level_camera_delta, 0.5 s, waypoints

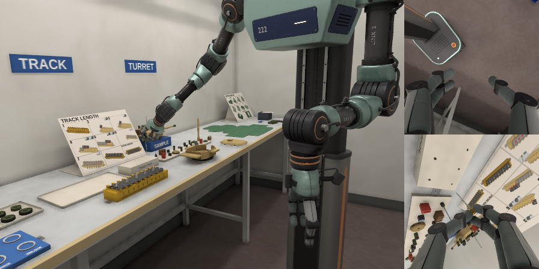R -292 300 1436, -53 64 55, -82 -54 -16, 0, tips 0 -6 145, 12 10 147, -12 4 144. L 218 338 586, 4 100 2, -6 2 -100, 62, tips 0 40 146, 12 -39 147, -12 -39 147. Base. Camera 441, 0 20 98, 100 3 0

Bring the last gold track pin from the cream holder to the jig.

R544493426537432463500t500507496i500491496m500497499 L500500499500500500499t500500500i500501500m500500500
